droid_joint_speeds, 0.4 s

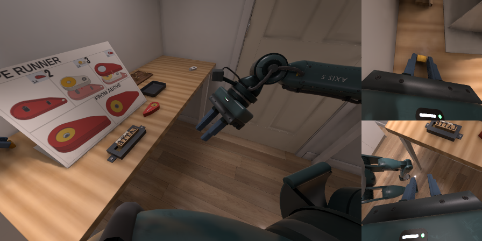R joints 119 79 -111 131 -56 60 -41, 334 -174 119, 4 64 -77, 100 -7 0, 30. L joints 57 51 -27 51 -91 86 -66, 589 453 30, 39 -52 -76, -80 -60 0, 28. Torso joints 258. Base. Head -19 42. Camera 108 -28 393, 70 -25 -67, -33 -94 0

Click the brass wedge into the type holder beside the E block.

[0.00, 0.00, 0.00, 0.00, 0.00, 0.00, 0.00, 0.73, 0.00, -0.01, 0.00, 0.01, 0.00, -0.01, 0.01, 0.72, 0.000, 0.000, 0.000, 0.000, 0.00, 0.00]
